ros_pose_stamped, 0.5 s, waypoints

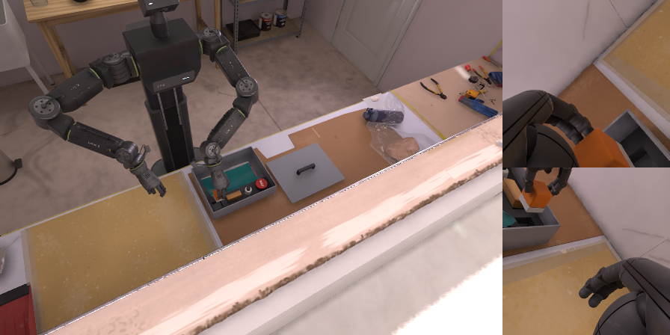R 492 -262 162, 0 0 -100, 94 35 0, 54, tips 12 6 105, 20 73 106, 6 72 106, -9 33 55, -18 33 50. L 610 -40 124, 5 0 -100, -100 7 -5, 33, tips 12 -16 105, 19 -61 106, 5 -61 105, -9 -36 47, -18 -35 42. Base. Camera 1177 -312 1248, -45 34 -83, 52 85 7
right_pose: {position: {x: 0.4920, y: -0.2616, z: 0.1621}, orientation: {x: -0.570, y: -0.822, z: -0.001, w: 0.001}}
right_gripper: {position: 0.0543}
right_thumb: {thumb_x: 0.0123, thumb_y: 0.0059, thumb_z: 0.1048}
right_index: {index_x: 0.0204, index_y: 0.0732, index_z: 0.1057}
right_middle: {middle_x: 0.0056, middle_y: 0.0724, middle_z: 0.1056}
right_ring: {ring_x: -0.0086, ring_y: 0.0334, ring_z: 0.0553}
right_little: {little_x: -0.0182, little_y: 0.0328, little_z: 0.0495}
left_pose: {position: {x: 0.6096, y: -0.0400, z: 0.1239}, orientation: {x: -0.682, y: 0.731, z: -0.016, w: 0.016}}
left_gripper: {position: 0.0329}
left_thumb: {thumb_x: 0.0123, thumb_y: -0.0157, thumb_z: 0.1046}
left_index: {index_x: 0.0193, index_y: -0.0611, index_z: 0.1056}
left_middle: {middle_x: 0.0047, middle_y: -0.0612, middle_z: 0.1049}
left_ring: {ring_x: -0.0088, ring_y: -0.0360, ring_z: 0.0469}
left_little: {little_x: -0.0184, little_y: -0.0351, little_z: 0.0425}
base: {forward: 0.0000, left: 0.0000, turn_left: 0.000}

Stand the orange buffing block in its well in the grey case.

right_pose: {position: {x: 0.4918, y: -0.2613, z: 0.1622}, orientation: {x: -0.570, y: -0.822, z: -0.001, w: 0.001}}
right_gripper: {position: 0.0545}
right_thumb: {thumb_x: 0.0123, thumb_y: 0.0056, thumb_z: 0.1048}
right_index: {index_x: 0.0204, index_y: 0.0734, index_z: 0.1057}
right_middle: {middle_x: 0.0056, middle_y: 0.0723, middle_z: 0.1057}
right_ring: {ring_x: -0.0087, ring_y: 0.0335, ring_z: 0.0555}
right_little: {little_x: -0.0180, little_y: 0.0328, little_z: 0.0496}
left_pose: {position: {x: 0.6119, y: -0.0492, z: 0.1171}, orientation: {x: -0.685, y: 0.728, z: -0.018, w: 0.020}}
left_gripper: {position: 0.0180}
left_thumb: {thumb_x: 0.0134, thumb_y: -0.0347, thumb_z: 0.1006}
left_index: {index_x: 0.0189, index_y: -0.0528, index_z: 0.1033}
left_middle: {middle_x: 0.0046, middle_y: -0.0525, middle_z: 0.1021}
left_ring: {ring_x: -0.0086, ring_y: -0.0358, ring_z: 0.0467}
left_little: {little_x: -0.0181, little_y: -0.0351, little_z: 0.0424}
